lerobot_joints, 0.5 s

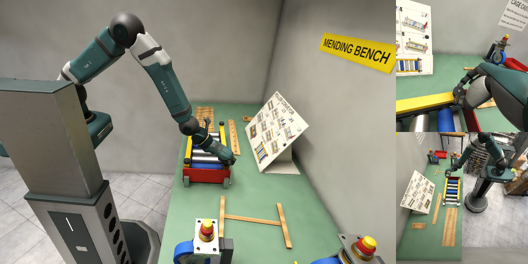R joints 93 44 110 -20 40, 63 -604 118, 37 -26 -89, -56 -83 1, 10, tips 11 30 123, 19 65 125, 7 45 63. Torso joints 750. Base. Camera -595 -532 654, 85 7 -52, 9 -100 2
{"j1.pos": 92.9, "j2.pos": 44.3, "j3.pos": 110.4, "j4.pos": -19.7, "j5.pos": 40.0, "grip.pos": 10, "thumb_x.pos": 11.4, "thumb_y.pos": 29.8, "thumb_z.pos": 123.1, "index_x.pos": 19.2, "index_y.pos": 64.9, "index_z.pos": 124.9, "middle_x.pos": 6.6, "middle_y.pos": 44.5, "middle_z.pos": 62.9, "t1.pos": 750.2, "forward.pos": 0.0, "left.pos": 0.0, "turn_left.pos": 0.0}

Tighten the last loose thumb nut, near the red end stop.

{"j1.pos": 93.1, "j2.pos": 44.3, "j3.pos": 110.4, "j4.pos": -19.9, "j5.pos": 40.0, "grip.pos": 15, "thumb_x.pos": 11.2, "thumb_y.pos": 26.0, "thumb_z.pos": 123.5, "index_x.pos": 19.4, "index_y.pos": 68.5, "index_z.pos": 125.2, "middle_x.pos": 6.6, "middle_y.pos": 44.6, "middle_z.pos": 62.8, "t1.pos": 750.3, "forward.pos": 0.0, "left.pos": 0.0, "turn_left.pos": 0.0}
